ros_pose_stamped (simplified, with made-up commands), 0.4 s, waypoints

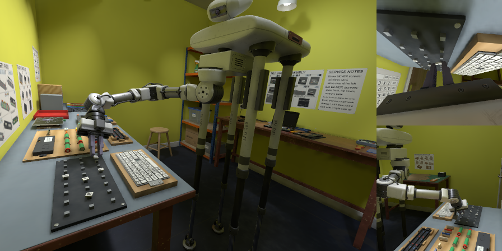R 716 -32 44, 10 72 -69, -95 -14 -28, 14. Base. Camera 803 602 284, -59 -78 -21, -81 59 8
pose: {position: {x: 0.7161, y: -0.0320, z: 0.0437}, orientation: {x: -0.729, y: 0.561, z: 0.196, w: 0.340}}
gripper: {position: 0.0141}
base: {forward: 0.0000, left: 0.0000, turn_left: 0.000}

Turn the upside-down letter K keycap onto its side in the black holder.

pose: {position: {x: 0.7211, y: -0.0294, z: 0.0475}, orientation: {x: -0.864, y: 0.408, z: -0.008, w: 0.295}}
gripper: {position: 0.0096}
base: {forward: -0.0001, left: -0.0001, turn_left: 0.000}
